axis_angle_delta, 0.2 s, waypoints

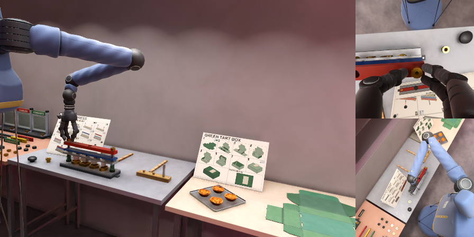R 486 -201 980, 0 0 -100, 29 96 0, 30, tips 0 -27 176, 15 26 178, -15 26 178. Base. Camera -900 -1172 1419, 96 20 -17, 22 -97 7

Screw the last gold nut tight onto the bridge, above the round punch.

position: 0.1 0.0 0.0; rotation: 0.00 0.00 1.00 23.0; thumb: 0.0 0.0 0.0; index: 0.0 0.0 0.0; middle: 0.0 0.0 0.0
base: 0.0 0.0 0.0
